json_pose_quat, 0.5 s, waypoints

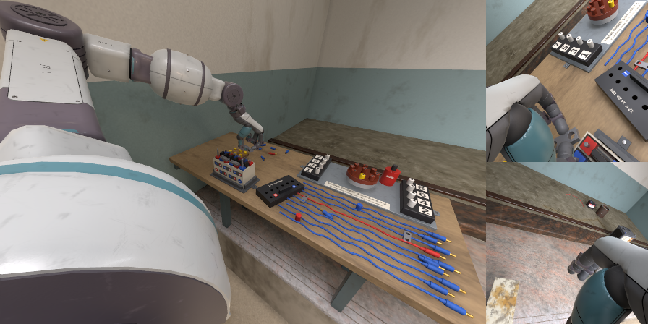R 805 -215 359, 0 0 -100, 100 -1 0, 119, tips 21 -14 152, 30 130 154, 6 130 155. L 446 698 157, -17 -4 -98, -97 -14 18, 4, tips 24 -40 133, 27 -73 135, 9 -55 79. Base. Head 70 31. Camera 193 85 496, 29 80 -52, 94 -34 0
{"right": {"position": [0.805, -0.215, 0.359], "rotation": [0.001, -0.710, -0.704, -0.001], "gripper": 0.119, "thumb": [0.021, -0.014, 0.152], "index": [0.030, 0.130, 0.154], "middle": [0.006, 0.130, 0.155]}, "left": {"position": [0.446, 0.698, 0.157], "rotation": [0.071, 0.755, -0.650, -0.053], "gripper": 0.004, "thumb": [0.024, -0.040, 0.133], "index": [0.027, -0.073, 0.135], "middle": [0.009, -0.055, 0.079]}, "base": [0.000, 0.000, 0.000], "head": [1.222, 0.544]}

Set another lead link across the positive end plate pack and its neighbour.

{"right": {"position": [0.804, -0.215, 0.359], "rotation": [0.000, -0.707, -0.707, 0.000]}, "left": {"position": [0.382, 0.787, 0.141], "rotation": [0.101, 0.858, -0.500, -0.053], "gripper": 0.000, "thumb": [0.025, -0.045, 0.131], "index": [0.028, -0.067, 0.133]}}
